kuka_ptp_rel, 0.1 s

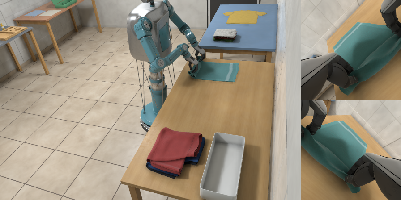R joints 35 28 -67 114 12 -89 69, 378 -84 848, -15 0 -99, 99 1 -15, 1, tips 14 38 124, 17 54 124, 3 53 124. L joints 30 28 -60 114 11 -88 64, 387 103 846, -15 0 -99, -99 -1 15, 3, tips 17 -34 124, 21 -51 125, 5 -52 125. Torso joints 373. Base. Camera 933 -1927 1971, -39 71 -58, 91 39 -13

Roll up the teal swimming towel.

R: PTP_REL {A1 1.47, A2 -0.43, A3 0.75, A4 -1.11, A5 4.56, A6 -1.50, A7 -0.78}
R: GRIP(0.0)
L: PTP_REL {A1 1.09, A2 -0.78, A3 1.20, A4 -1.16, A5 4.00, A6 -2.06, A7 -1.21}
L: GRIP(0.0)
